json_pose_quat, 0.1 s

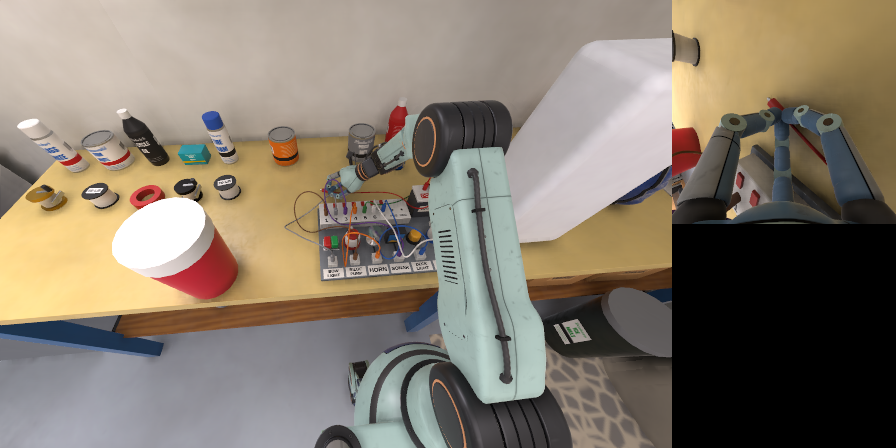R 628 172 23, 24 65 -72, -24 -68 -70, 1, tips 0 -11 145, 7 1 144, -7 1 144. Base. Head -5 55. Camera 41 204 639, 57 -5 -82, -9 -100 0
{"arm": {"position": [0.628, 0.172, 0.023], "rotation": [0.369, -0.913, 0.159, -0.066], "gripper": 0.001, "thumb": [0.000, -0.011, 0.145], "index": [0.007, 0.001, 0.144], "middle": [-0.007, 0.001, 0.144]}, "base": [0.000, 0.000, 0.000], "head": [-0.086, 0.958]}

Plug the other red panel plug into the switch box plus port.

{"arm": {"position": [0.631, 0.170, 0.052], "rotation": [0.377, -0.908, 0.170, -0.074], "gripper": 0.005, "thumb": [0.000, -0.022, 0.147], "index": [-0.006, -0.003, 0.136], "middle": [0.006, -0.003, 0.136]}}
